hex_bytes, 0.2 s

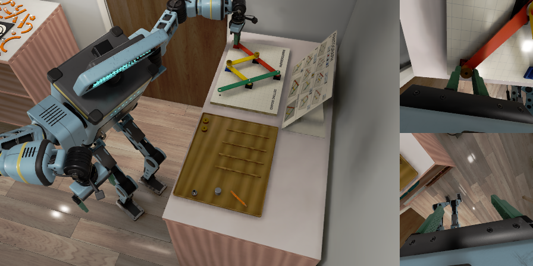R -373 1004 494, 0 100 0, -62 0 -78, 110. L 156 1178 1488, 0 100 0, -39 0 -92, 27. Base. Camera 1239, -3 80 59, 100 4 0

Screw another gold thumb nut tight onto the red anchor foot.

8008008008008008000008087F9800807801D35CA3800800800
